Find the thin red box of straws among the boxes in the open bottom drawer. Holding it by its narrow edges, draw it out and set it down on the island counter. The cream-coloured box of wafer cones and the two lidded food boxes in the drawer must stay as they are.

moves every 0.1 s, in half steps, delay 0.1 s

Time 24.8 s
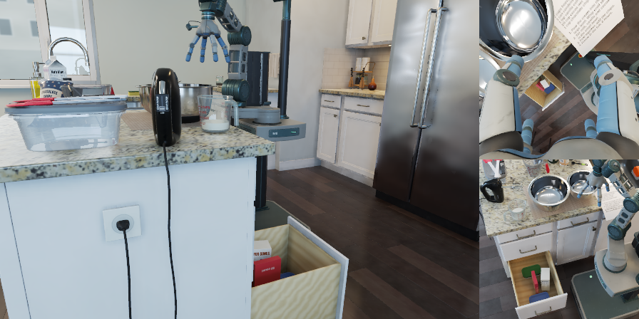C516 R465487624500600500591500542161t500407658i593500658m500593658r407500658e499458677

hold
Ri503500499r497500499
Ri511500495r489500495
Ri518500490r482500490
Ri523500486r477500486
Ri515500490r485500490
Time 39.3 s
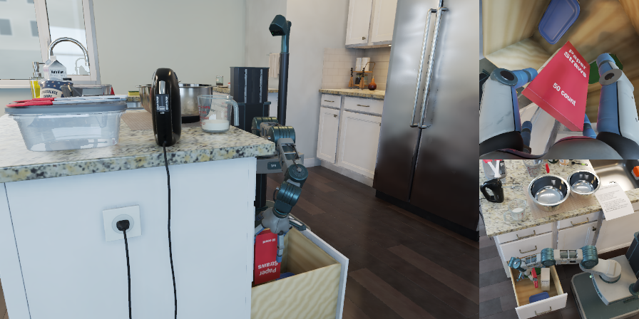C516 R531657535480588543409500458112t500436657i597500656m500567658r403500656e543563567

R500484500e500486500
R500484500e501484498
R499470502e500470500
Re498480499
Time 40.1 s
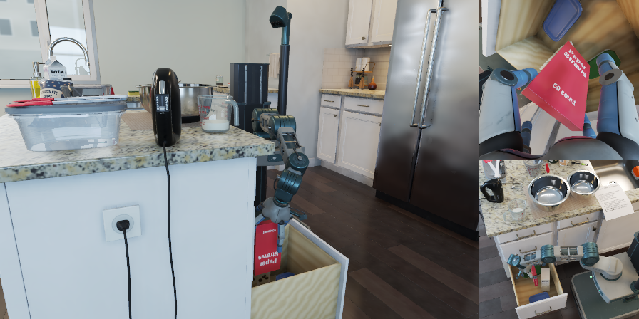C516 R531646535480588543409500458112t500436657i597500656m500567658r403500656e543552567

R500482500e498484499
R500470500e500472500
Re501480498
R500486500e501488498
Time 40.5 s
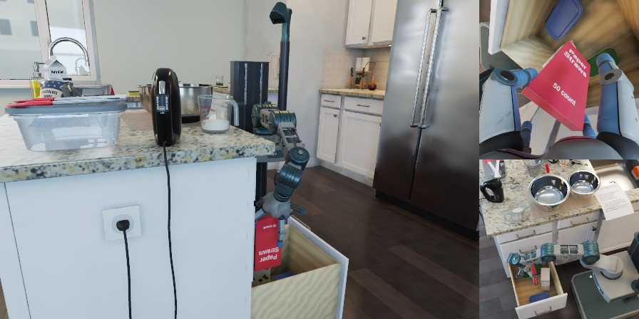C516 R531641535480588543409500458112t500436657i597500656m500567658r403500656e543548567

R500478500
Re498484499
R500486500e501488498
R501472498e501474498
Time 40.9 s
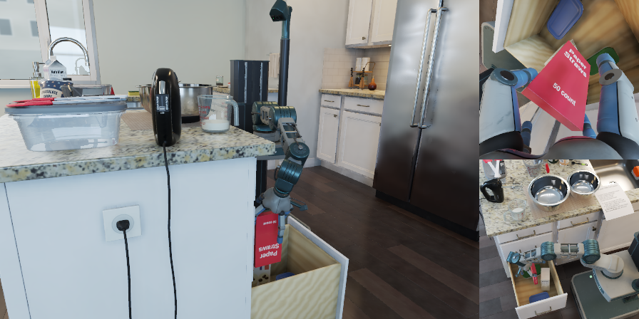C516 R531638535480588543409500458112t500436657i597500656m500567658r403500656e543544567

R502458501e501458498
R500454500e497454501
R500458500e500458500
Re501478498
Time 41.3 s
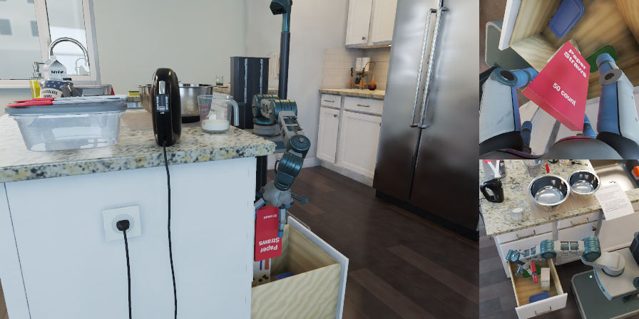C516 R531630535480588543409500458112t500436657i597500656m500567658r403500656e543537567

R502484501e501484498
R500470500e500470500
R499464502e498466499
R500474500e500476500
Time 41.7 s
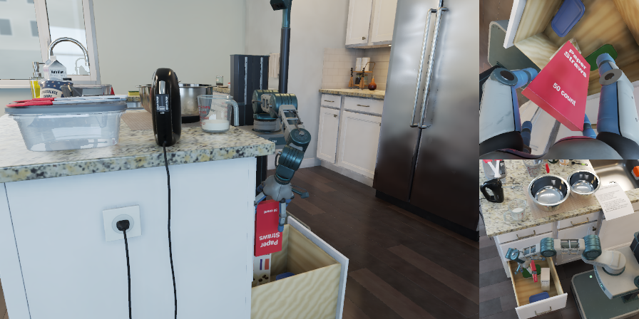C516 R531625535480588543409500458112t500436657i597500656m500567658r403500656e543531567

R500486500e501488498
R500478500e501480498
R500474500e501474498
R500464500e500466500
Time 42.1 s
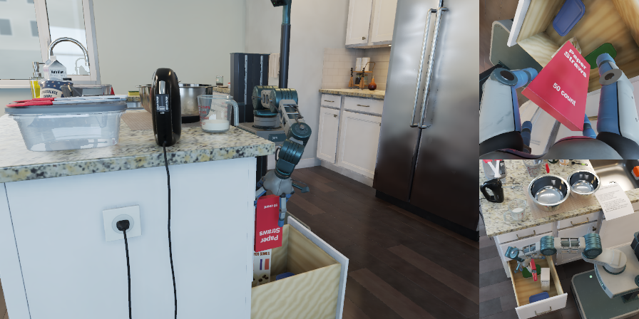C516 R531620535480588543409500458112t500436657i597500656m500567658r403500656e543526567

R500472500e500472500
R500478500e497480501
R499472502
R500478500e501480498
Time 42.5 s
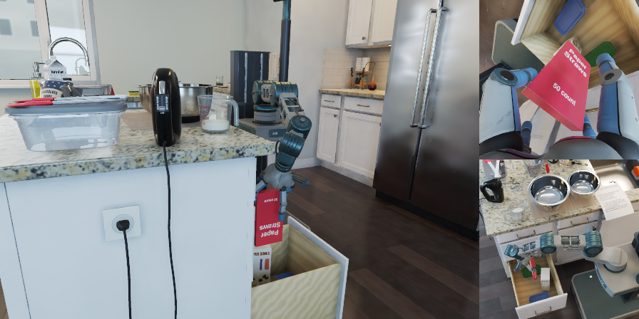C516 R531614535480588543409500458112t500436657i597500656m500567658r403500656e543521567

R500474500e504474497
R502472501
R500482500e500484500
R500492500e498494499
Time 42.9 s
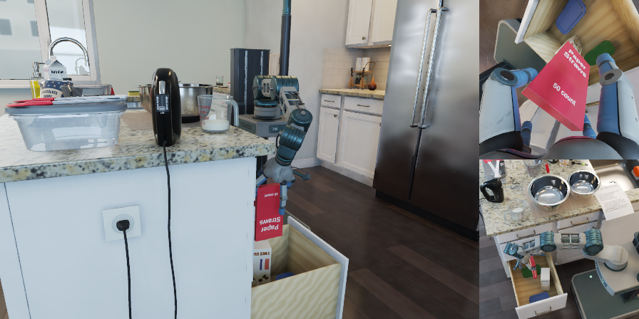C516 R531608535480588543409500458112t500436657i597500656m500567658r403500656e543515567

R501474498e500476500
R499460502e501460498
R500468500e501468498
R500470500e500470500
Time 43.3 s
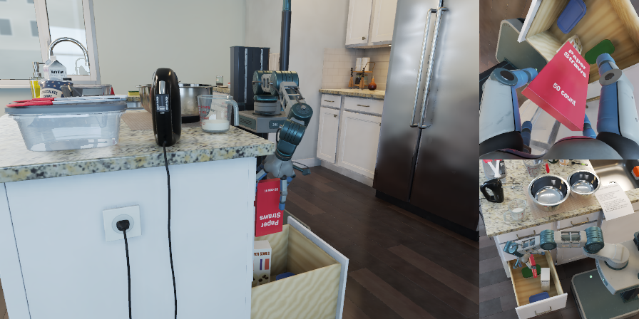C516 R531603535480588543409500458112t500436657i597500656m500567658r403500656e543510567

R500478500e498478499
R500476500e498478499
R500476500e501476498
R500480500e501480498
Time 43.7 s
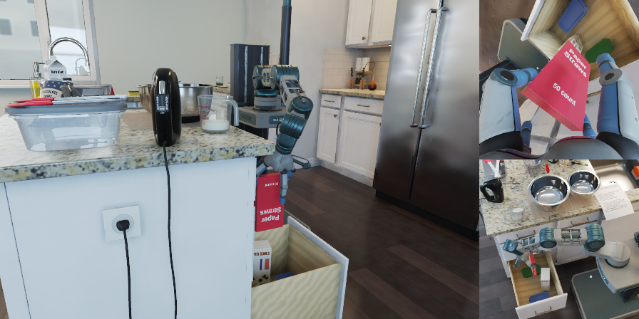C516 R531598535480588543409500458112t500436657i597500656m500567658r403500656e543505567

R500486500
hold
hold
hold
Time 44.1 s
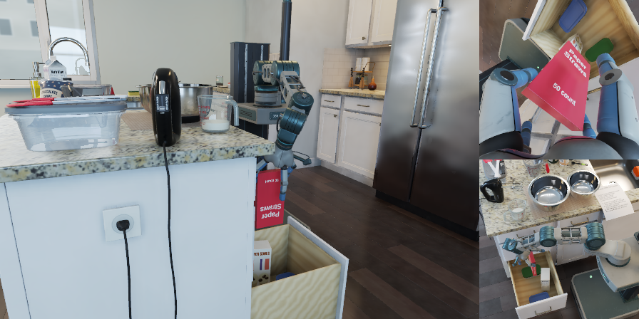C516 R531595535480588543409500458112t500436657i597500656m500567658r403500656e543502567

R502492501500496500500
R503486499500490500500
R507474495500482500500
R511464492502474501500
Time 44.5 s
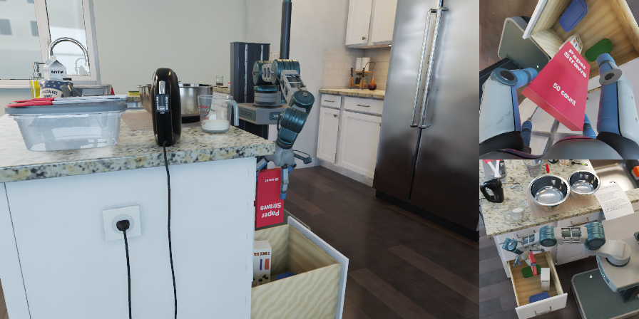C516 R531594535479588542411500455112t500436657i597500656m500567658r403500656e544500567

R516450493502464501500
R518438492501456503500
R517428489501450503500
R520424488501446503500
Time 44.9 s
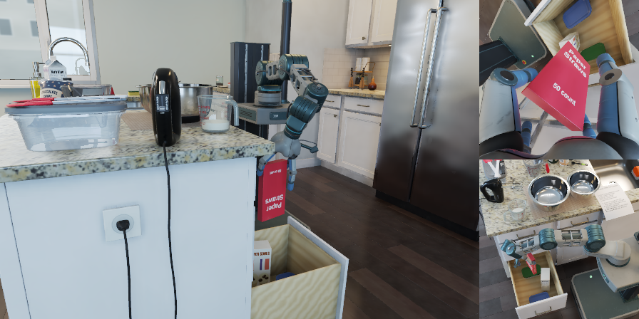C516 R534584532469588536425500434112t500436657i597500656m500567658r403500656e552494568

R522420489501442503500
R519418490501442503500
R518420487501444503500
R520420484501444503500
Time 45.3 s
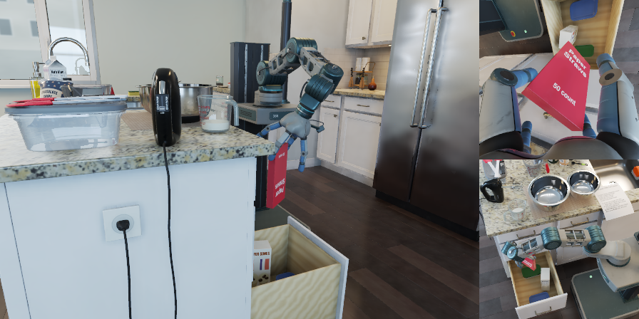C516 R537567529456588520458500409112t500436657i597500656m500567658r403500656e559479574

R518416480501444503500
R514412475501444503500
R510410469501444503500
R508408465501444503500
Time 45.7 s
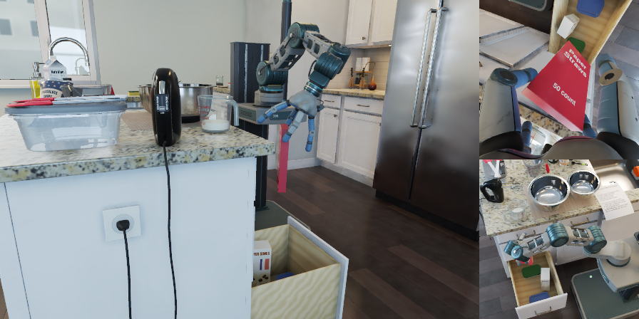C516 R541549524451587500499500400112t500436657i597500656m500567658r403500656e561465582

R507406463499444502500
R505402457498444504500
R502400455498442504500
R503400454498442504500
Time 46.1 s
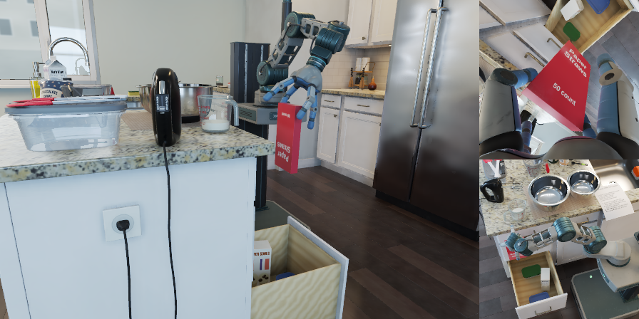C516 R543529515454586479541500409112t500436657i597500656m500567658r403500656e558455590

R500400454499444502500e468474521
R500402454499444502500
R493408450497446501500
R484416450497450501500
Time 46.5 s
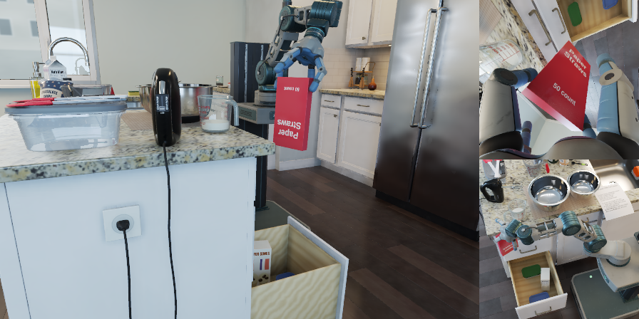C516 R543508505466586462575500434112t500436657i597500656m500567658r403500656e552449595

R466430447497454501500
R449446444497460501500
R428466444497468501500
R416480445498472499500
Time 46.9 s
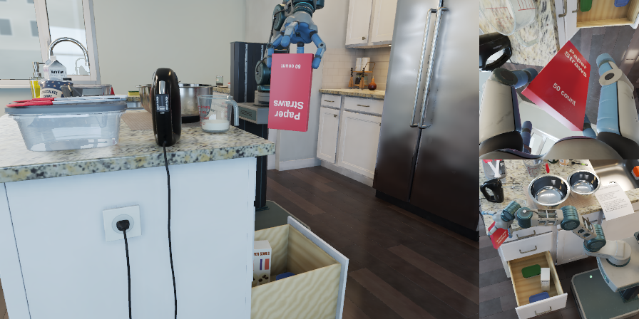C516 R537492493480585451593500463112t500436657i597500656m500567658r403500656e544449592

R403494453499480497500
R395502463501486498500
R398508478501490498500
R403510490501494498500
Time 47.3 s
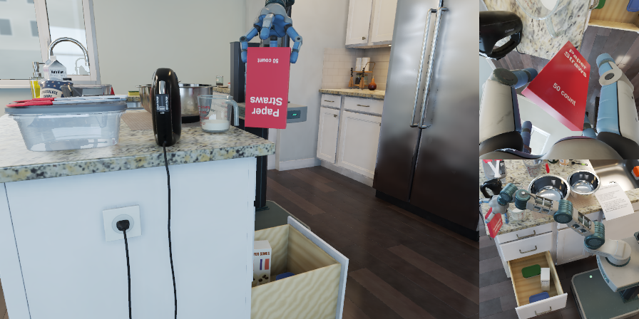C516 R518490483489586449598500479112t500436657i597500656m500567658r403500656e531456584

R409510503501496498500
R422512509503498499500
R439514512504500497500
R451512510
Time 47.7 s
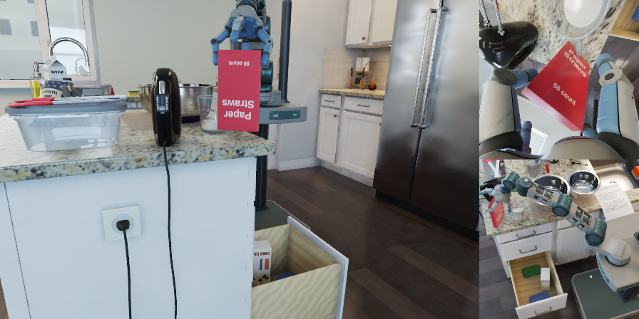C516 R499493483491586451598501482112t500436657i597500656m500567658r403500656e516461582

R464510507503500499500
R477510505503500499500
R490508501
R495504502
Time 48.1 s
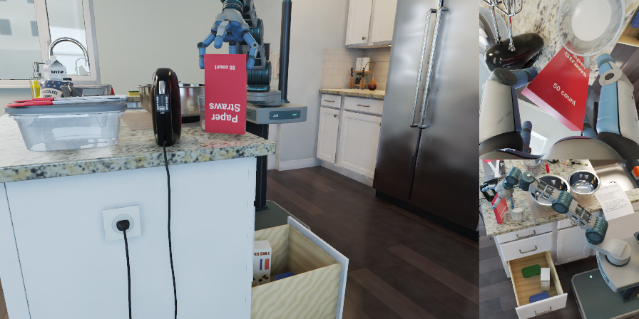C516 R491495484491588453598500482112t500436657i597500656m500567658r403500656e510463581

hold
hold
hold
R500500500
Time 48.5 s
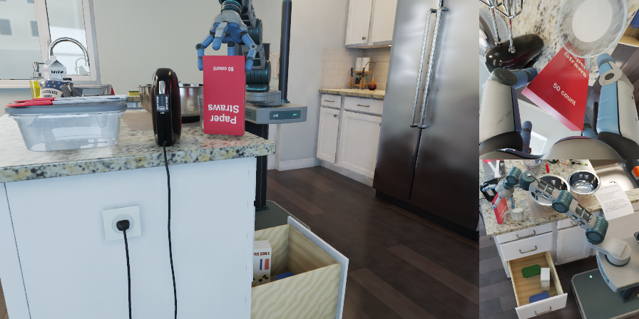C516 R490496484491588453598500482112t500436657i597500656m500567658r403500656e509463582

R500502500
R500504500
R499506502
R499504502
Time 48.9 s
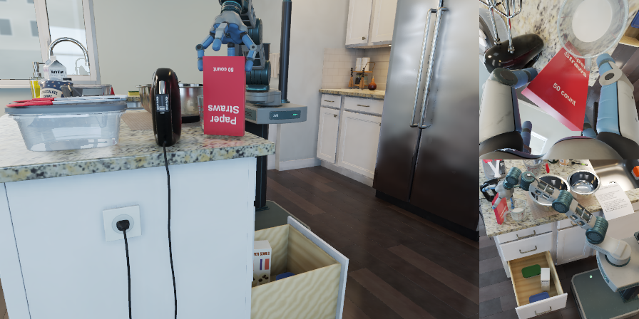C516 R490497484491588453598500482112t500436657i597500656m500567658r403500656e509463582

R500504500
Re495506497
R502504501
R499506502
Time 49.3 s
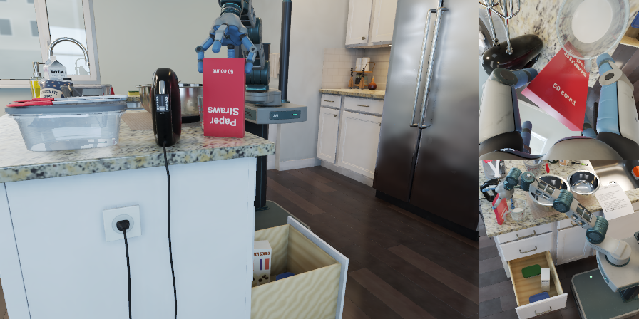C516 R490498484491588453598500482112t500436657i597500656m500567658r403500656e509463583

hold
R500500500
hold
hold
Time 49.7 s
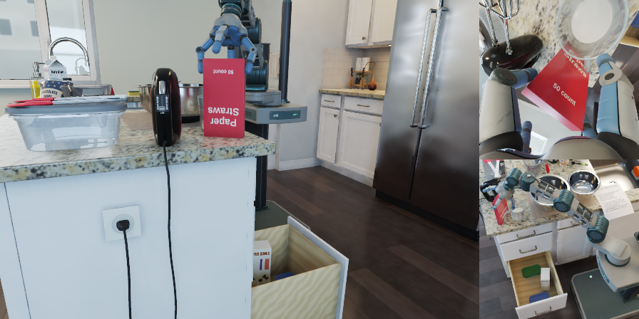C516 R490498484491588453598500482112t500436657i597500656m500567658r403500656e508462583

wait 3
Rt500515499m500476498
Rt500507500m500488500
Rt500499500m500501500
Rt500498500m500502500
Rt500496500m500504500
Rt500487500i509500495m500510500r491500496
Rt500486500i515500492m500512500r483500490
Rt500492500i515500491m500506500r482500489
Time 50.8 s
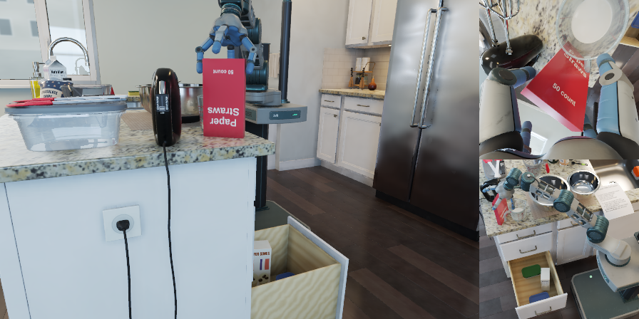C516 R490498484491588453598500482124t500429657i598500656m500572658r401500655e508462583

Ri514500490m500502500r484500489
R501496503t500492500i512500491m500508500r489500492
R502488505502500501500i511500491r492500493
R502476513
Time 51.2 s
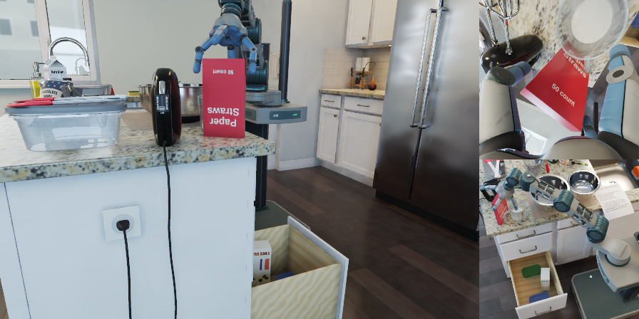C516 R490498485491588453598500482142t500419657i616500644m500580658r381500642e508462583

R505464519i504500496r497500497
R509450533
R513438543
R516432550
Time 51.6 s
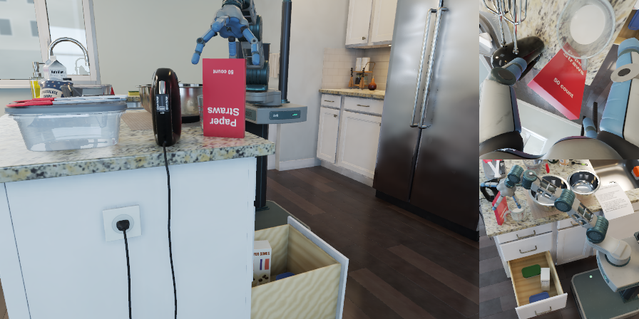C516 R491490489491588453598500482156t500412657i623500638m500587658r376500638e510459586

R517432553
R518442551
R517454544
R512468532
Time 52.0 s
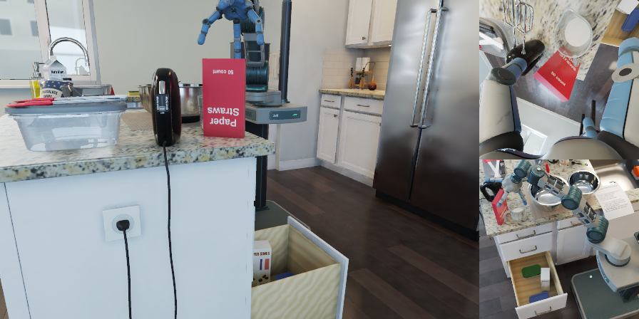C516 R494476500491588453598500482156t500412657i624500638m500587658r376500638e512450595

R508480518
R503492511
R500496504
hold
